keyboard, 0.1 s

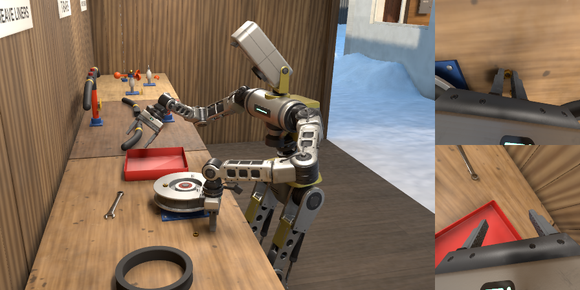R -349 583 1723, -60 71 -37, -80 -54 26, 88. L -12 730 1236, 0 100 0, -9 0 -100, 16. Base. Camera 753, 0 33 94, 100 0 0

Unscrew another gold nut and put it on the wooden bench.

L> f3 x8
